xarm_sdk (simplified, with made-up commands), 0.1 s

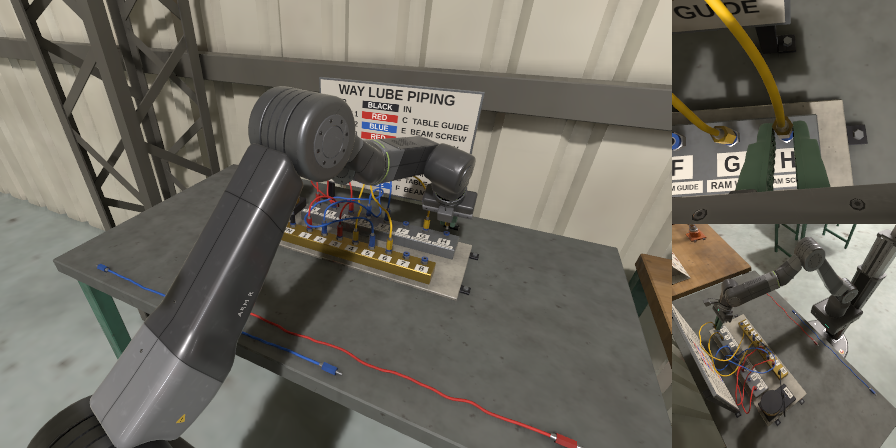R 822 -178 892, 55 3 -84, 6 -100 1, 13. Base. Camera 27 -307 1356, 74 42 -53, 49 -87 0
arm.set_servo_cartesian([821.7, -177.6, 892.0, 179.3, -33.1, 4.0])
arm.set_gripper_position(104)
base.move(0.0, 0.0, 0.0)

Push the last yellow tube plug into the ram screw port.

arm.set_servo_cartesian([821.6, -177.8, 890.0, 179.3, -33.1, 3.9])
arm.set_gripper_position(3)
base.move(0.1, 0.0, 0.0)
